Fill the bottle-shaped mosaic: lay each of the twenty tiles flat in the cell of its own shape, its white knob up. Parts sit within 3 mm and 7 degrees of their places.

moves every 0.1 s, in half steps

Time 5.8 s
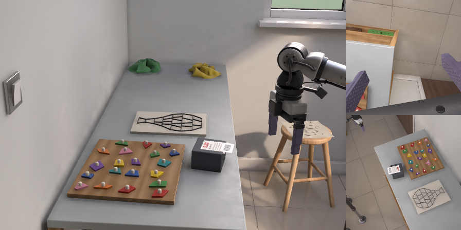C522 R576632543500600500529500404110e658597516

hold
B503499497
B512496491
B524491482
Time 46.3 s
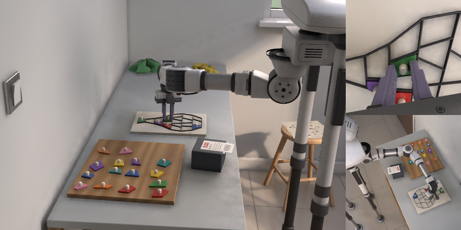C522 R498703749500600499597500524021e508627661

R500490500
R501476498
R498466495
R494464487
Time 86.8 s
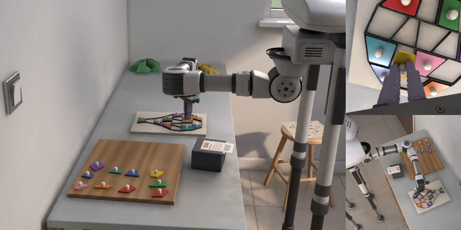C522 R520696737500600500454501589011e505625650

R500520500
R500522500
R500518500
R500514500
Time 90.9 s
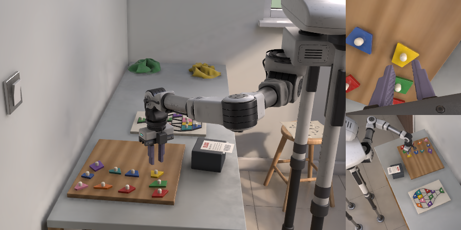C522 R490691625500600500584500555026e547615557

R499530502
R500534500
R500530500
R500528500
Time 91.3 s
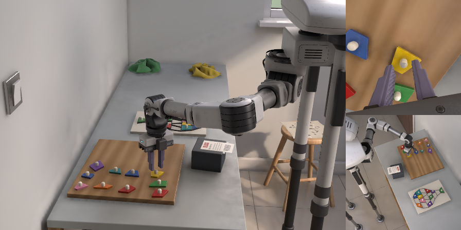C522 R490698625500600500584500555026e546619558

R500522500
R500516500
R500510500500500500480
hold
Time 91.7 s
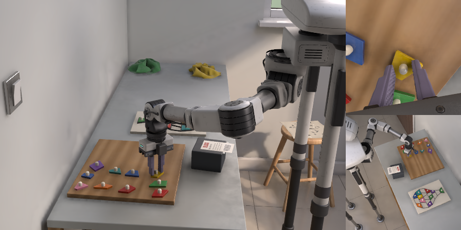C522 R489701625500600500584500555026e545621558

hold
hold
hold
hold
R500498500
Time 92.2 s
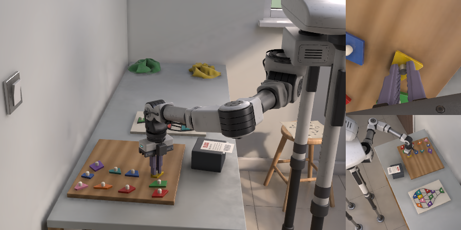C522 R489701625500600500584500555011e545621558

R500488500
R500478500
R501470504500498500500
R502466511500496500500
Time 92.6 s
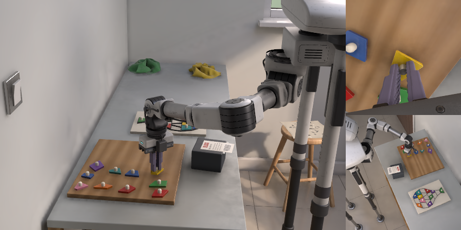C522 R489697625500600500583500555011e546619558

R506466532500488500500
R510472556501478498500
R512480582500468500500
R516486601500460500500
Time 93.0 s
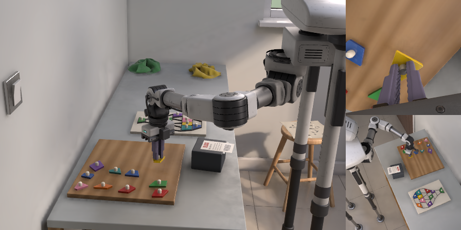C522 R491691637500600500574500568011e539616562

R518492614500454500500e428510562
R520496621500452500500
R521500624500450500500
R519500623502450501500
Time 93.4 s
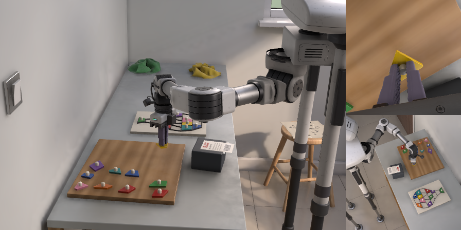C522 R495690663500600499545501589011e523617579

R519500623502450501500
R519500623502450501500
R519500623500450500500
R519498623500450500500
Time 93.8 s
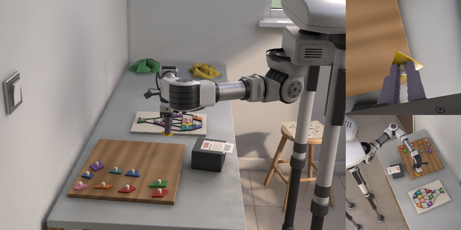C522 R499690690500600499509501600011e510619602

R521498624502450501500
R521500624502450501500
R521506624500450500500e482516621
R519510623500450500500e493518618
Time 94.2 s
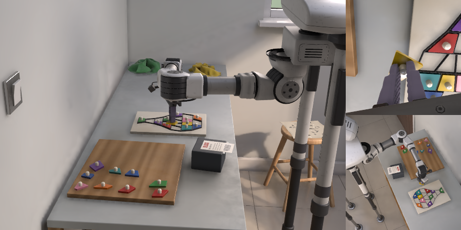C522 R504690717501600499472501596011e504621628

R517516616502452501500
R516520607502456501500
R514520587502464501500
R509518565502474501500
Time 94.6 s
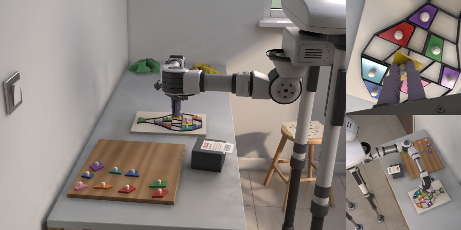C522 R507694740501600499442501582011e505625651

R504512537502484501500
R502506518500492500500
hold
hold
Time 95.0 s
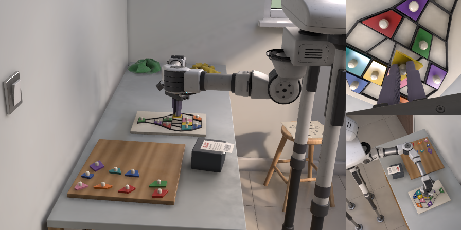C522 R508696746501600500436501577011e506626657

hold
hold
R500510500
R500520500
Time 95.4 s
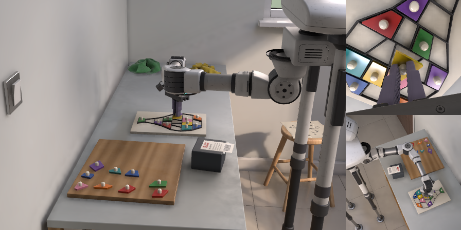C522 R508698745501600500436501577011e506626656

R498522499
R498520499
R500516500
R500512500
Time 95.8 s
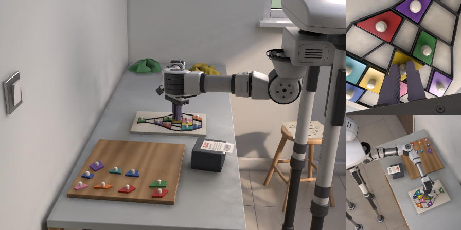C522 R508702745501600500436501577011e507628657

R500508500
R500506500500500500510
hold
hold
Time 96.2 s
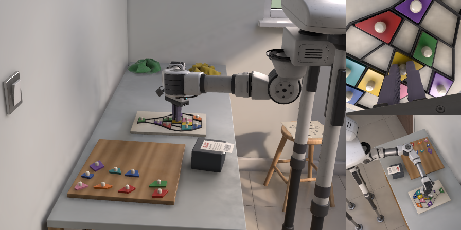C522 R508703745501600500436501577011e507629657

hold
hold
hold
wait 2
R500488500
